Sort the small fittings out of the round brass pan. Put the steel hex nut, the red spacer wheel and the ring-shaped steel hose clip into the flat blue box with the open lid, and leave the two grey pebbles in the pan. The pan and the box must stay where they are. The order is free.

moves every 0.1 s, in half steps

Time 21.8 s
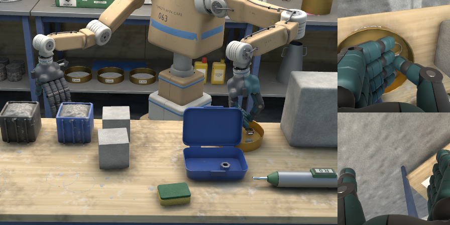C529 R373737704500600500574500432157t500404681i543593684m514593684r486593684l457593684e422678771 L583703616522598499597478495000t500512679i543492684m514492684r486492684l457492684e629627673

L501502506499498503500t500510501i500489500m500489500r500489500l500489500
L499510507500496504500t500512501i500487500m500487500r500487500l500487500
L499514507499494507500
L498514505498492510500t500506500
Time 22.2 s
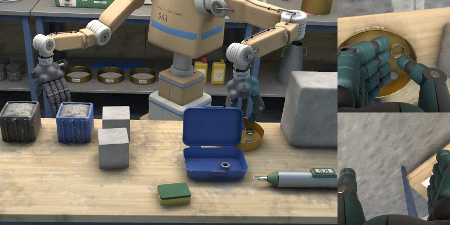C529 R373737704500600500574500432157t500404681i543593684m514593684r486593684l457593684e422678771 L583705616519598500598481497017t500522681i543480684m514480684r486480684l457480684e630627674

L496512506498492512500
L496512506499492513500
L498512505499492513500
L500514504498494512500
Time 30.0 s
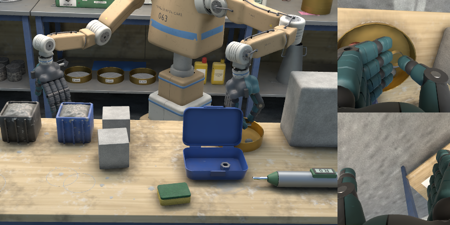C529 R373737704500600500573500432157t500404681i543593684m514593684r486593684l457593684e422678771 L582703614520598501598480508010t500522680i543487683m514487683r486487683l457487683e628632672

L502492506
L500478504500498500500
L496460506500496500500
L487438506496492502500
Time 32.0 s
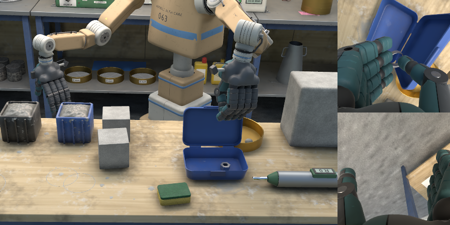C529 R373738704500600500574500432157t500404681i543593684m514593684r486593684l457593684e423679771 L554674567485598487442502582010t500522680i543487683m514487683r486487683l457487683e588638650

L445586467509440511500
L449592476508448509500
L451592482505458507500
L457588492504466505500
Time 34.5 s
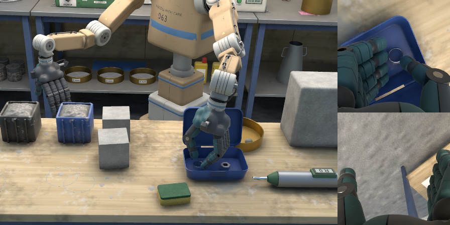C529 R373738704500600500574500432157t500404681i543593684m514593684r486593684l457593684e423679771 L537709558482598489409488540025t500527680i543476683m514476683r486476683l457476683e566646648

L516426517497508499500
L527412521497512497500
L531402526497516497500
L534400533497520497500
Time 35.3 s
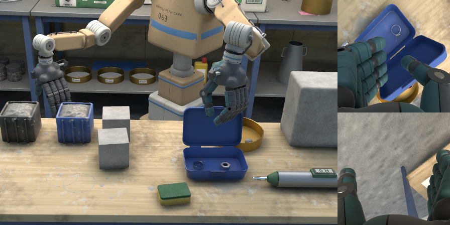C529 R373737704500600500573500432157t500404681i543593684m514593684r486593684l457593684e423678771 L549672570485598485424498565030t500529680i543474683m514474683r486474683l457474683e590640651

L531440582499536492500
L523466595501536491500
L515486602502536490500
L512508604507534491500
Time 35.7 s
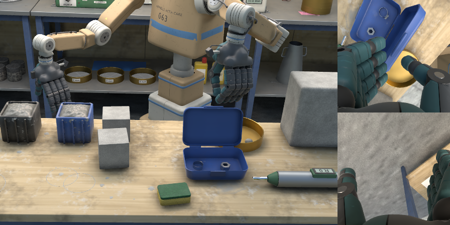C529 R373737704500600500573500432157t500404681i543593684m514593684r486593684l457593684e422678771 L554664589489599487444504583030t500529680i543474683m514474683r486474683l457474683e609633658

L508526601509530490500
L507546593511524491500
L508560584512518493500
L514572572511512495500
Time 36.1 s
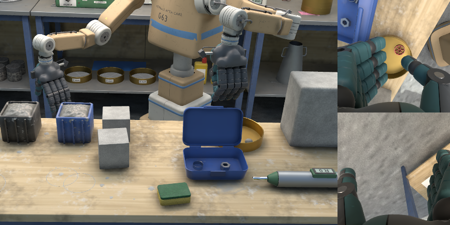C529 R373737704500600500573500432157t500404681i543593684m514593684r486593684l457593684e422678771 L555674609495600495460503592030t500529680i543474683m514474683r486474683l457474683e621625666

L518578562509508496500
L522580545506506498500
L524576527504502500500
L524564509504500500500
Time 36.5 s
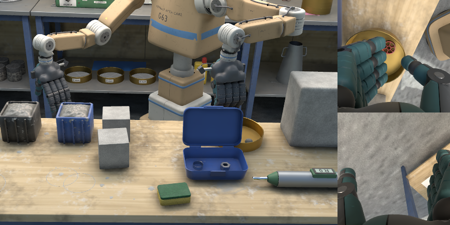C529 R373737704500600500574500432157t500404681i543593684m514593684r486593684l457593684e423678771 L559690618497600499465500593030t500529680i543474683m514474683r486474683l457474683e626624671

L521552498503500501500
L515538494
L509526496
L504512500
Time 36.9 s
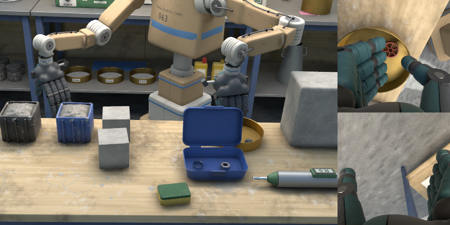C529 R373737704500600500574500432157t500404681i543593684m514593684r486593684l457593684e423678771 L562703617497600501464498593030t500529680i543474683m514474683r486474683l457474683e627633671

hold
hold
L504502498503500501500
L504512494505500502500
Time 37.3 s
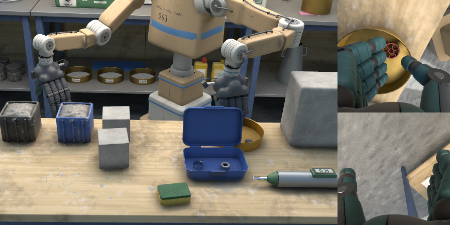C529 R373737704500600500573500432157t500404681i543593684m514593684r486593684l457593684e423678771 L562704616497600502464497593030t500529680i543474683m514474683r486474683l457474683e626636671

L502516490507500501500
L502516490509500501500
L501516493510500502500
L503518497510500502500
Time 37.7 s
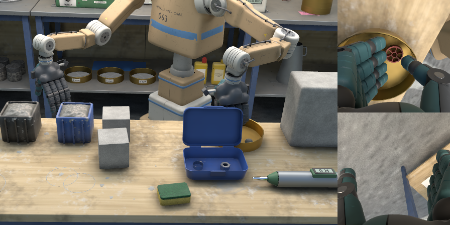C529 R373737704500600500574500432157t500404681i543593684m514593684r486593684l457593684e423678771 L562708613495599509465490593030t500529680i543474683m514474683r486474683l457474683e622646669

L502518499507500501500
L501518502506500499500
L502514504
L502510504
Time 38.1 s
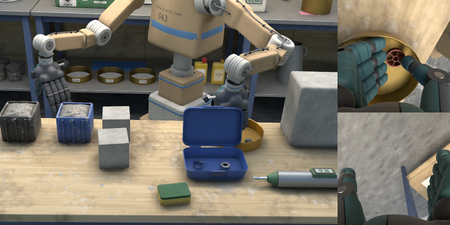C529 R373737704500600500574500432157t500404681i543593684m514593684r486593684l457593684e423678771 L562713613495599515465484592029t500529680i543474683m514474683r486474683l457474683e618652669

L502504504500500500500
L500502504
hold
hold
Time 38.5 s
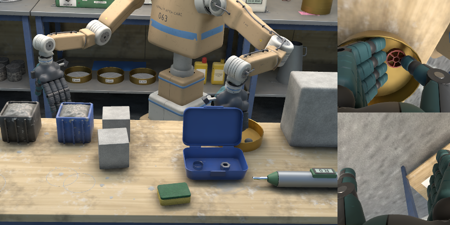C529 R373737704500600500573500432157t500404681i543593684m514593684r486593684l457593684e423678771 L563714613494599515465484592029t500529680i543474683m514474683r486474683l457474683e618653669

hold
Lt500496500i500504500m500504500r500504500l500504500
hold
Li500504500m500504500r500504500l500504500
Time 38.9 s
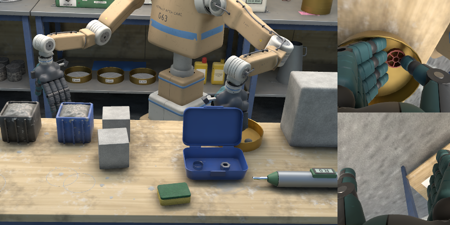C529 R373737704500600500573500432157t500404681i543593684m514593684r486593684l457593684e423678771 L562714613494599515465484592026t500528680i543476683m514476683r486476683l457476683e618653669

Lt500496500i500504500m500499500r500500501l500504500
Li500505500r500499500l500505500
Lt500496500
Lt500495500
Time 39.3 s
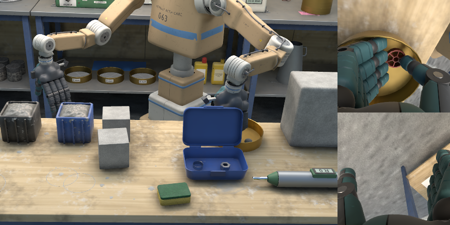C529 R373737704500600500573500432157t500404681i543593684m514593684r486593684l457593684e423678771 L562714613495599515465484592024t500527680i543477684m514477684r486477684l457477684e618653669

hold
Lt500495500
Lt500495500
Lt500494500i500502500l500502500
Li500501500l500501500
Lt500493500
Lt500493499i500501500l500501500
Lt500493499
Lt500494497i500503499m500503499r500503499l500503499
Lt500484494i500507498m500507498r500507498l500507498
Lt500475489i500511496m500511496r500511496l500511496
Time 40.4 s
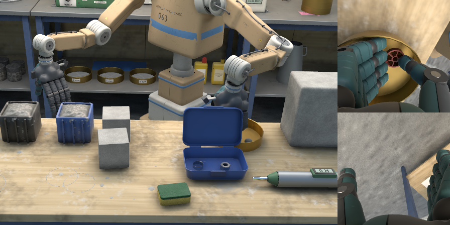C529 R373737704500600500573500432157t500404681i543593684m514593684r486593684l457593684e423678771 L562713613494599516465483592022t500523681i543476684m514476684r486476684l457476684e617653668

Lt500472487i500512496m500512496r500512496l500512496
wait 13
L501500502
L501496502
L502490504
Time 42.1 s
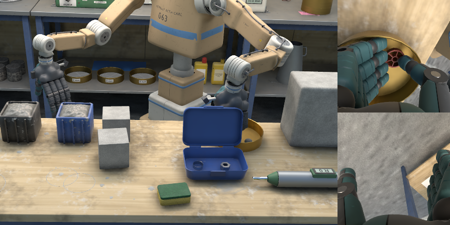C529 R373737704500600500573500432157t500404681i543593684m514593684r486593684l457593684e423678771 L562713613494599516465483592021t500523681i543477683m514477683r486477683l457477683e617653668

L502484504496500500500
L501476506494500501500
L501470508491500499500
L502466510491500499500
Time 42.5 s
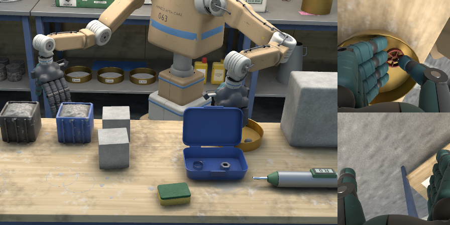C529 R373737704500600500573500432157t500404681i543593684m514593684r486593684l457593684e422678771 L562710613495599512465487593021t500523681i543477683m514477683r486477683l457477683e621648669

L501462513489500500500
L500464515491500499500
L500470515493500499500
L501480513
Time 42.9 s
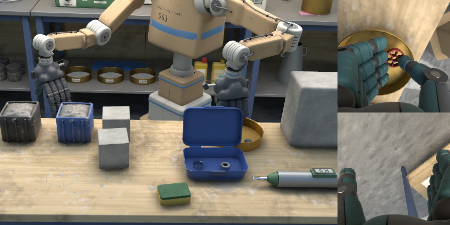C529 R373737704500600500573500432157t500404681i543593684m514593684r486593684l457593684e422678771 L562703615496600505465494593021t500523681i543477683m514477683r486477683l457477683e625637670

hold
hold
hold
hold
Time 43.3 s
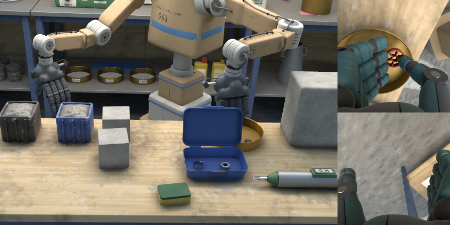C529 R373737704500600500573500432157t500404681i543593684m514593684r486593684l457593684e422678771 L562703616495600505465494593021t500523681i543477683m514477683r486477683l457477683e626636671

L499480509
L497460512498500501500
L490438513496498500500
L486422508496498500500
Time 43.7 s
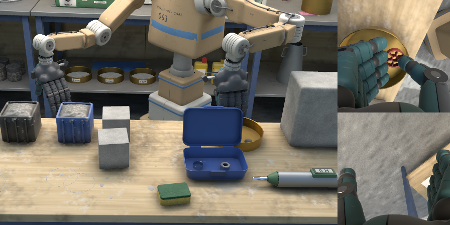C529 R373737704500600500574500432157t500404681i543593684m514593684r486593684l457593684e422678771 L561695617495600503464495593021t500523681i543477683m514477683r486477683l457477683e626628671

L486408488494494501500
L489400470493490503500
L497404451493486503500
L502412438491480504500
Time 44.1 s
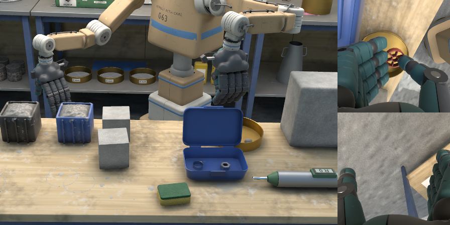C529 R373737704500600500573500432157t500404681i543593684m514593684r486593684l457593684e423678771 L558675610494600498458500591021t500523681i543477683m514477683r486477683l457477683e623621668

L505426426490472507500
L508440416488464507500
L506460408488458507500
L503480401490452507500
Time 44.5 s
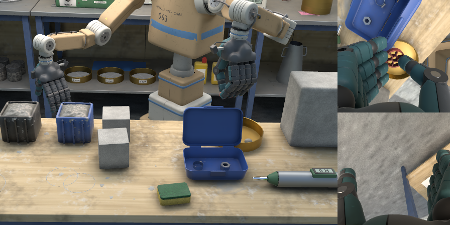C529 R373737704500600500574500432157t500404681i543593684m514593684r486593684l457593684e423678771 L558662591490599488436503577021t500523681i543477683m514477683r486477683l457477683e612629660

L496508399492444508500
L486532406494440507500
L478556418495436504500
L473570431497432503500
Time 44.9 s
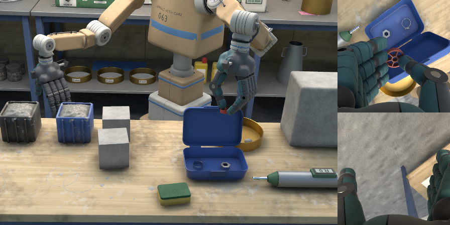C529 R373738704500600500574500432157t500404681i543593684m514593684r486593684l457593684e423679771 L557666572491598483412500548021t500523681i543477683m514477683r486477683l457477683e592637651

L469584444497432503500
L469592452497436503500
L468596461496438502500
L470596470496442502500
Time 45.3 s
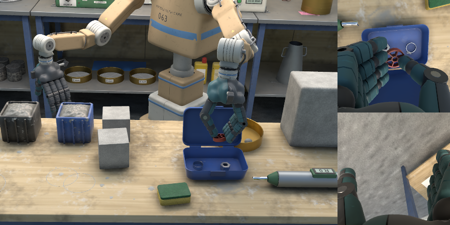C529 R373737704500600500573500432157t500404681i543593684m514593684r486593684l457593684e423679771 L549688558498598481400497495021t500523681i543477683m514477683r486477683l457477683e575643648

L473590479496452502500
L479580487496462502500
L485566496496474502500
L490552502496484500500
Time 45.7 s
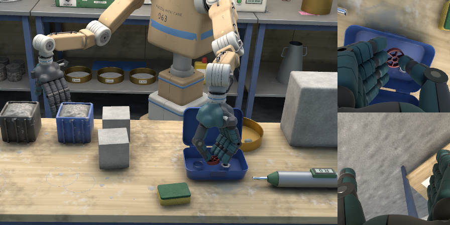C529 R373737704500600500574500432157t500404681i543593684m514593684r486593684l457593684e423679771 L545705553502598480406495466021t500523681i543477683m514477683r486477683l457477683e563644648

L494536507497492499500
L498522510
L498508510498500501500
L500504511t500478491i500509498m500508498r500508498l500508498
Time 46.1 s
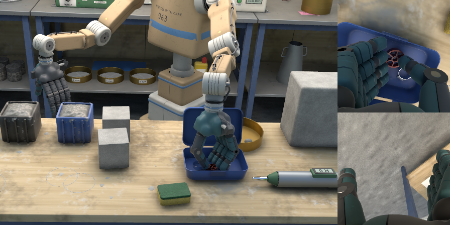C529 R373738704500600500573500432157t500404681i543593684m514593684r486593684l457593684e423679771 L544712552503598479407495463021t500523681i543477683m514477683r486477683l457477683e560645648

Lt500493497i500503499m500503499r500503499l500503499
L501496513t500501500i500499500m500499500r500499500l500499500
Lt500501500i500499500m500499500r500499500l500499500
Lt500502500i500498500m500498500r500498500l500498500
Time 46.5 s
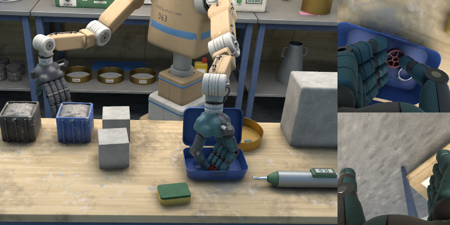C529 R373737704500600500573500432157t500404681i543593684m514593684r486593684l457593684e423679771 L544712552503598479407495463023t500525681i543476683m514476683r486476683l457476683e560645648

Lt500502500i500497500m500497500r500497500l500497500
Lt500506500i500495500m500495500r500495500l500495500
Li500497500m500497500r500497500l500494500
Li500499500m500499500r500499500l500494500
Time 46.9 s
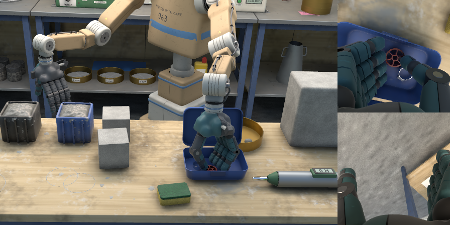C529 R373737704500600500573500432157t500404681i543593684m514593684r486593684l457593684e423679771 L544712552503598479407494463030t500528681i543472683m514472683r486472683l457472683e560645648

Lt500502499
Ll500495500
hold
Ll500494500
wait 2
L501482513l500493500
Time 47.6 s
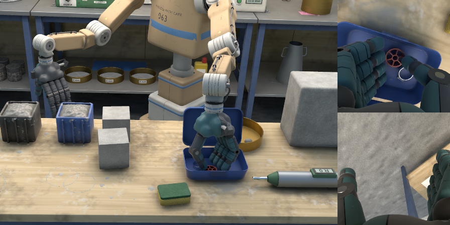C529 R373737704500600500574500432157t500404681i543593684m514593684r486593684l457593684e423679771 L544712552503598479407495463033t500530680i543472683m514472683r486472683l457472683e560645648

L502464514
L505444517502504499500l500498500
L509432522504510498500t500504500i500497500m500497500r500497500l500496500
L512418528507520497500t500510500i500492500m500492500r500492500l500491500
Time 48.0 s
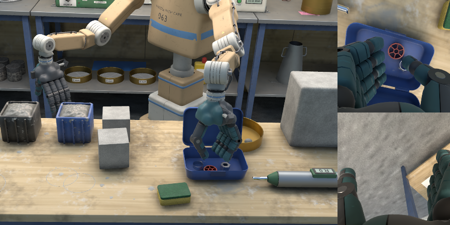C529 R373737704500600500574500432157t500404681i543593684m514593684r486593684l457593684e423679771 L545702554503598480406496466034t500531680i543471683m514471683r486471683l457471683e565645648

L516412532509524496500t500515500i500487500m500487500r500487500l500486500
L517404523506514499500t500518500i500484500m500484500r500484500l500483500
L516404513503500501500t500519500i500482500m500482500r500482500l500482500
L510408502497488503500t500520500i500482500m500482500r500482500l500481500
